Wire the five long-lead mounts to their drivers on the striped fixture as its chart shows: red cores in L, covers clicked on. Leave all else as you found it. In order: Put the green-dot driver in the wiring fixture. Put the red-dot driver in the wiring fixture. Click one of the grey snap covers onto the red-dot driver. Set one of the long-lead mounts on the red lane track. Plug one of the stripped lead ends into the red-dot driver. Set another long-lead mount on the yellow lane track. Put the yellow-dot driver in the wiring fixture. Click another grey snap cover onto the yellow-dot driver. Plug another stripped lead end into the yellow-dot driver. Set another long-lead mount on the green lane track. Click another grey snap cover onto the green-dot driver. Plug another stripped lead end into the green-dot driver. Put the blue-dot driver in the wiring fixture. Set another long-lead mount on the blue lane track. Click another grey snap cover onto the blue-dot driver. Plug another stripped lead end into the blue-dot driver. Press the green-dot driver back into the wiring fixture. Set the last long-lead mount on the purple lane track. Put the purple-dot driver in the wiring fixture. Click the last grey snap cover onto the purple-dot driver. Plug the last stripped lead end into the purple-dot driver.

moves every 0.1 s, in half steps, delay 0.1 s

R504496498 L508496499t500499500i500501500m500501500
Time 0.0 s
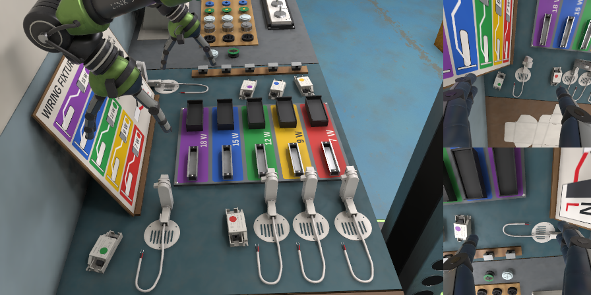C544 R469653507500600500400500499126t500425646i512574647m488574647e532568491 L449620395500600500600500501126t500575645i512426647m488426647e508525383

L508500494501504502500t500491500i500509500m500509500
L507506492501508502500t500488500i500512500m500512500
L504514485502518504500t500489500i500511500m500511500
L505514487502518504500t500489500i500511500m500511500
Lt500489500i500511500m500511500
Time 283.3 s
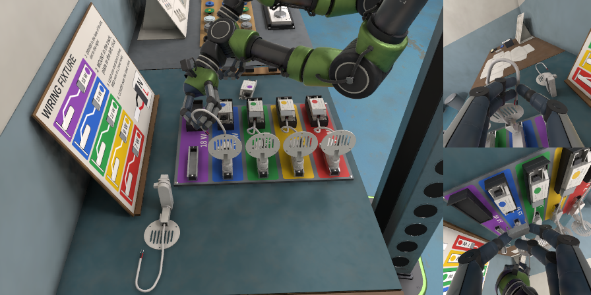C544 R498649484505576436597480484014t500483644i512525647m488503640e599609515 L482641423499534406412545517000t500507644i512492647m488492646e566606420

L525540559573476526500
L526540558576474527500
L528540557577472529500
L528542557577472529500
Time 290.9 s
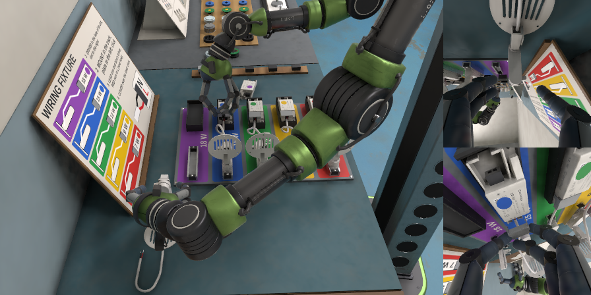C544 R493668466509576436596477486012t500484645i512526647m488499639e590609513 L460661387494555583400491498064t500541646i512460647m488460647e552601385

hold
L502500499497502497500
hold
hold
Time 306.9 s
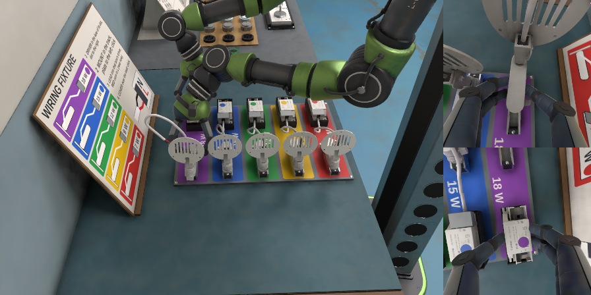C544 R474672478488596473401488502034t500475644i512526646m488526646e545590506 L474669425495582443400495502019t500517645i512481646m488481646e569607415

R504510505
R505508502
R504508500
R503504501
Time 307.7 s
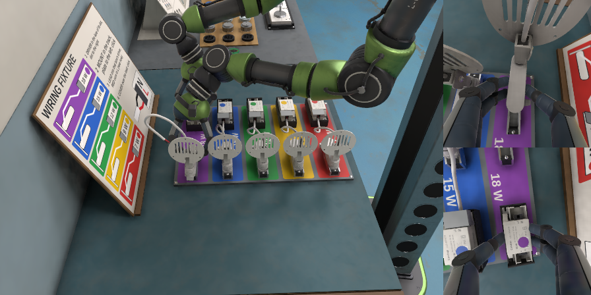C544 R474674478488596473401489503034t500475644i512526646m488526646e544589506 L474669425495582443400495502019t500518645i512481646m488481646e569607415

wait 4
Rt500515495i500486496m500486496
R502498499t500499500i500499500m500499500
Rt500499500i500501500m500501500
R502496499t500498500i500503500m500503500
R503494501t500497500i500504500m500504500
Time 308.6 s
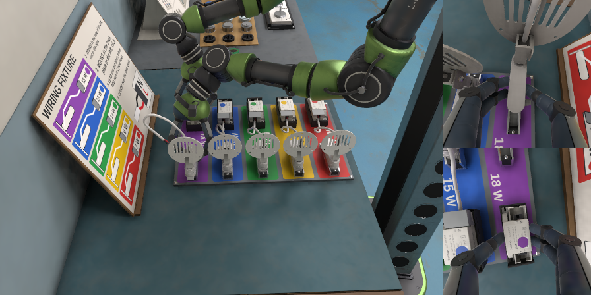C544 R474674478488596473401489503038t500473644i512527647m488527647e544589506 L474669425495582443400495502019t500518645i512482646m488481646e569607415

R503488501t500492500i500508500m500508500
R500474504502498504500t500489501i500509500m500509500
R495460509505494506500t500491501
R486454526514486520500
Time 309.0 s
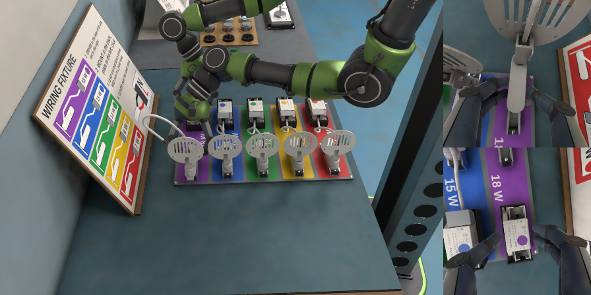C544 R474672479488596474401488502054t500464645i512535647m488535647e545590506 L474669425495582443400495502019t500518645i512482646m488481646e569607415

R476458544522476534500
R471470562531466550500
R470480570539460557500
R475494575545456561500
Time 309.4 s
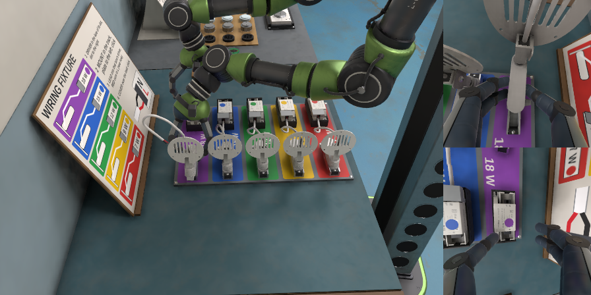C544 R469666487471594483406469486059t500461645i512537647m488538647e552595507 L474669425495582443400495502019t500518645i512482646m488481646e569607415

R481504574548454562500
R487514572550452563500
R492518570552452562500
R498520563555452558500
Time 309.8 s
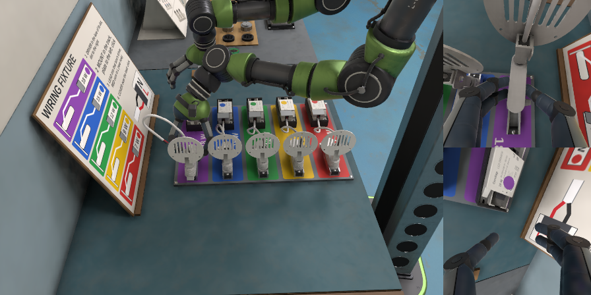C544 R465666499443582495430448452060t500461645i512538647m488538647e567603509 L474669425495582443400495502019t500518645i512482646m488481646e569607415

R501518556559452557500
R504516547560450554500
R505512540561448552500
R506508532559444548500
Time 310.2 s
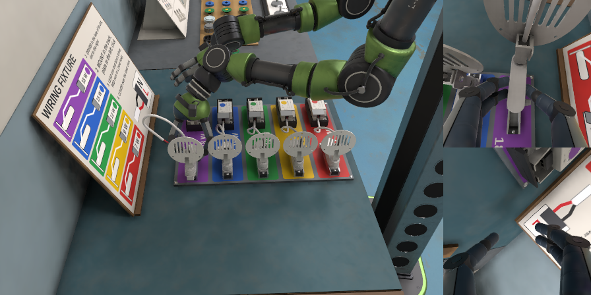C544 R464669509420561500464452420060t500461645i512538647m488538647e583607511 L474669425495582443400495502019t500518645i512482646m488481646e569607415

R506506528557440544500
R507504525550434539500
R508502523544426530500
R511500524538420520500
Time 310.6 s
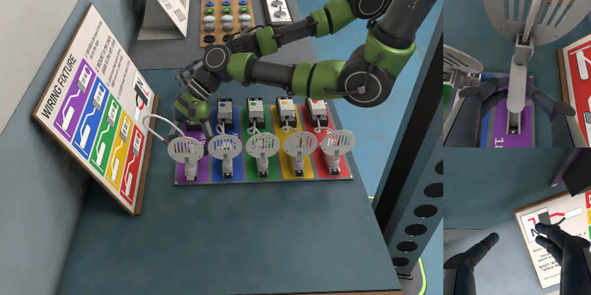C544 R464669514410541486505478403060t500461645i512538647m488538647e593609514 L474669425495582443400495502019t500518645i512482646m488481646e569607415

R512498527534416513500
R516496530530414508500
R517492532529414506500
R518490536528418503500
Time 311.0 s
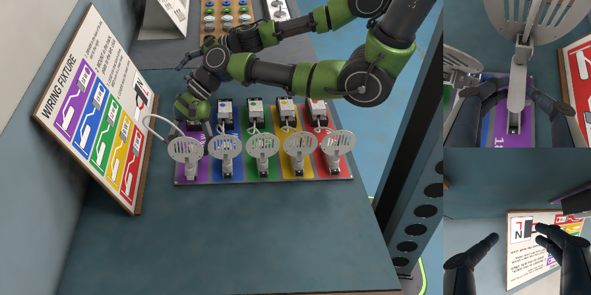C544 R465668518422541452552499414060t500461645i512538647m488538647e596609516 L474669425495582443400495502019t500518645i512482646m488481646e569607415

R521490537527420497500
R523492540526424486500
R522496545529430476500
R524500553532438464500
